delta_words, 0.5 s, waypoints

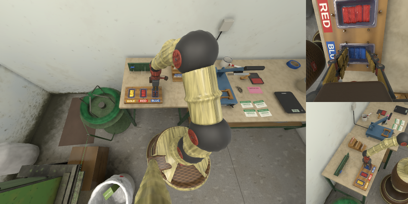R 20 766 472, 0 99 -11, -2 11 99, 53. Base. Camera 1608, 0 90 44, 100 0 0

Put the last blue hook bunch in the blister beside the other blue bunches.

R up 2 near 8 tipnear 4 B500500500
